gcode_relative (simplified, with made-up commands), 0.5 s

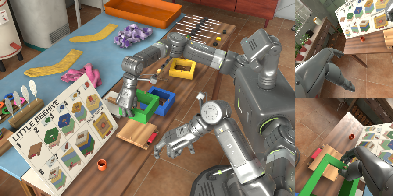R 575 -89 140, -16 -24 -96, 52 80 -29, 15, tips 15 30 124, 25 60 126, 6 61 125, -11 43 56, -22 42 51. L 445 245 266, 0 0 -100, -100 0 0, 96, tips 15 12 123, 23 -106 124, 6 -106 125, -10 -40 66, -21 -39 60. Base. Camera 586 841 1050, -6 -74 -67, -100 8 0

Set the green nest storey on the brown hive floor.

T1 G91 G1 X14.1 Y57.7 Z-36.5 A0.0 B0.0 C0.0 S0.4
T1 M100 (middle) 0.6 0.6 0.9
T2 G91 G1 X0.1 Y1.0 Z-0.2
